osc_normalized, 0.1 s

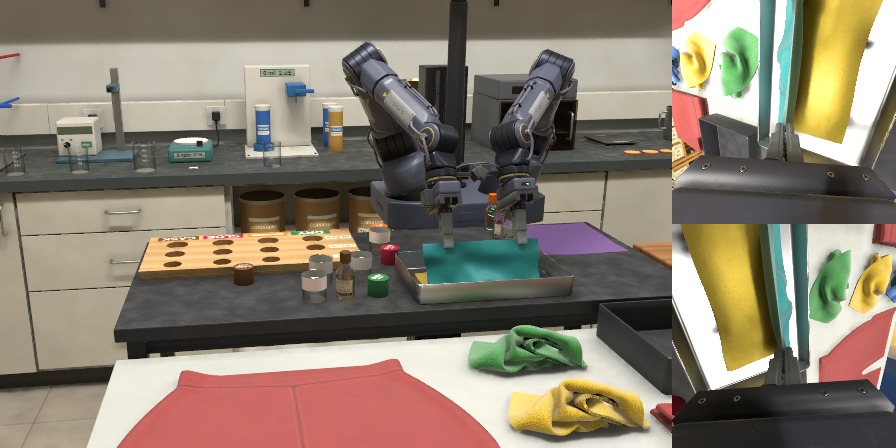R 649 -220 100, 44 -1 -90, 90 -1 44, 2. L 649 -61 100, 44 -1 -90, -90 1 -44, 2. Base. Camera 2007 -649 550, -95 14 -28, 14 99 -1

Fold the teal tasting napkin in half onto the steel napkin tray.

[-0.036, -0.001, -0.029, -0.001, -0.018, -0.001, 1.00, -0.036, -0.001, -0.028, -0.005, -0.018, -0.001, 1.00, 0.000, 0.000, 0.000]
